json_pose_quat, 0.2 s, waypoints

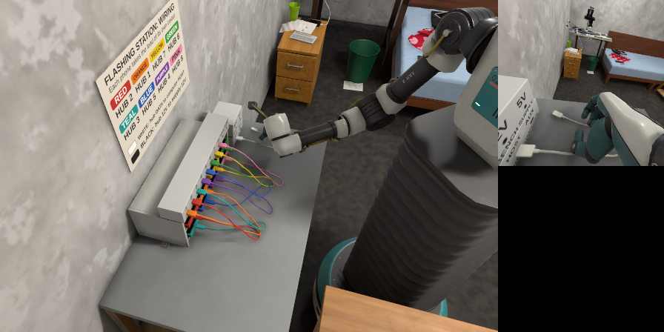R 350 -515 832, 24 -36 -90, -83 -56 0, 11, tips 17 29 106, 17 66 108, 6 43 75, -10 40 67, -22 39 60. Base. Camera 779 344 1768, -25 -60 -76, -92 39 0
{"arm": {"position": [0.350, -0.515, 0.832], "rotation": [0.103, 0.861, -0.458, 0.197], "gripper": 0.011, "thumb": [0.017, 0.029, 0.106], "index": [0.017, 0.066, 0.108], "middle": [0.006, 0.043, 0.075], "ring": [-0.010, 0.040, 0.067], "little": [-0.022, 0.039, 0.060]}, "base": [0.000, 0.000, 0.000]}

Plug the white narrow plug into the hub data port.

{"arm": {"position": [0.354, -0.526, 0.832], "rotation": [0.116, 0.829, -0.514, 0.189], "index": [0.017, 0.065, 0.108], "middle": [0.006, 0.044, 0.074], "ring": [-0.010, 0.040, 0.066], "little": [-0.021, 0.039, 0.060]}}
